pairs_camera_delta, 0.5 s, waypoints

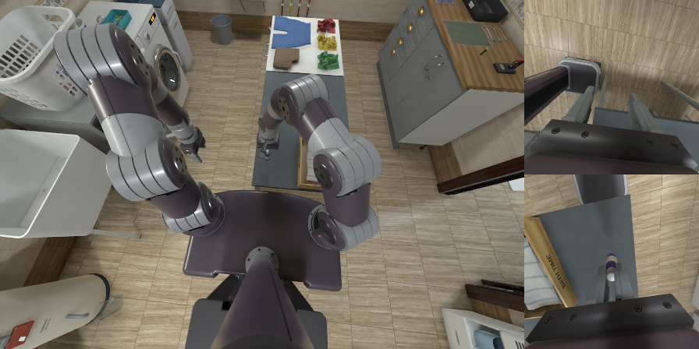R 26 -110 848, 0 36 93, -100 -9 4, 16. L -264 -92 743, 0 36 93, 10 -93 36, 60. Base. Camera 1712, 0 -36 -93

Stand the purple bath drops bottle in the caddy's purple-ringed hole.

R: position x=+149 y=+43 z=-36 rotation rx=-0.1 ry=+0.0 rz=+0.0 grip=-3 | L: position x=+0 y=+0 z=+0 | base forward=+0 left=+0 turn_left=+0.0
